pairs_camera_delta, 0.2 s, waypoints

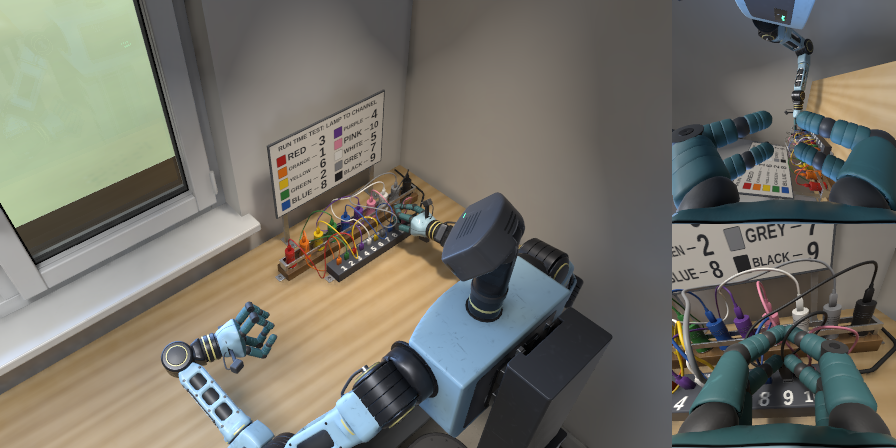R 195 -35 1739, -66 -36 66, 75 -36 55, 0, tips 19 -4 131, 19 7 132, -19 7 131, -19 -9 131. L -135 225 1256, 91 -30 28, 9 81 58, 20, tips 19 18 109, 19 -18 109, -19 -18 110, -19 18 109. Base. Camera 1294, -2 -71 -70

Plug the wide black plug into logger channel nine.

R: position x=+0 y=+5 z=+5 rotation rx=-0.1 ry=+0.0 rz=+0.0 thumb thumb_x=+0 thumb_y=+12 thumb_z=-6 index index_x=+0 index_y=-19 index_z=-10 middle middle_x=+0 middle_y=-17 middle_z=-9 ring ring_x=+0 ring_y=+16 ring_z=-8 | L: position x=+0 y=+0 z=+0 grip=+1 thumb thumb_x=+0 thumb_y=+0 thumb_z=+0 index index_x=+0 index_y=+0 index_z=+0 middle middle_x=+0 middle_y=+0 middle_z=+0 ring ring_x=+0 ring_y=+0 ring_z=+0 | base forward=+0 left=+0 turn_left=+0.0
